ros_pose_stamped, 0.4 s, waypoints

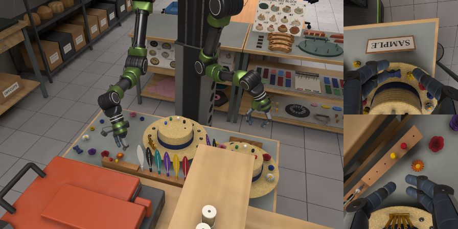R 612 -18 126, -2 -1 -100, -43 -90 2, 16, tips 0 -17 146, 12 16 147, -12 16 146. L 191 488 171, 0 0 -100, -3 100 0, 40, tips 0 29 146, 12 -28 146, -12 -28 146. Base. Camera 1324 677 1086, -67 -40 -62, -51 86 -1
right_pose: {position: {x: 0.6124, y: -0.0184, z: 0.1263}, orientation: {x: 0.975, y: -0.221, z: -0.009, w: 0.006}}
right_gripper: {position: 0.0156}
right_thumb: {thumb_x: 0.0000, thumb_y: -0.0167, thumb_z: 0.1456}
right_index: {index_x: 0.0115, index_y: 0.0162, index_z: 0.1466}
right_middle: {middle_x: -0.0115, middle_y: 0.0159, middle_z: 0.1463}
left_pose: {position: {x: 0.1909, y: 0.4882, z: 0.1705}, orientation: {x: -0.015, y: 1.000, z: 0.000, w: 0.001}}
left_gripper: {position: 0.0396}
left_thumb: {thumb_x: 0.0000, thumb_y: 0.0289, thumb_z: 0.1456}
left_index: {index_x: 0.0115, index_y: -0.0276, index_z: 0.1463}
left_middle: {middle_x: -0.0115, middle_y: -0.0278, middle_z: 0.1464}
base: {forward: 0.0000, left: 0.0000, turn_left: 0.000}

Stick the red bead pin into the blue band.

right_pose: {position: {x: 0.6672, y: -0.0547, z: 0.1041}, orientation: {x: 0.966, y: -0.258, z: 0.001, w: 0.001}}
right_gripper: {position: 0.0155}
right_thumb: {thumb_x: 0.0000, thumb_y: -0.0162, thumb_z: 0.1455}
right_index: {index_x: 0.0115, index_y: 0.0159, index_z: 0.1466}
right_middle: {middle_x: -0.0115, middle_y: 0.0156, middle_z: 0.1464}
left_pose: {position: {x: 0.1911, y: 0.4880, z: 0.1705}, orientation: {x: -0.015, y: 1.000, z: 0.000, w: 0.001}}
left_gripper: {position: 0.0395}
left_thumb: {thumb_x: 0.0000, thumb_y: 0.0287, thumb_z: 0.1458}
left_index: {index_x: 0.0115, index_y: -0.0280, index_z: 0.1464}
left_middle: {middle_x: -0.0115, middle_y: -0.0282, middle_z: 0.1465}
base: {forward: 0.0001, left: 0.0000, turn_left: 0.000}
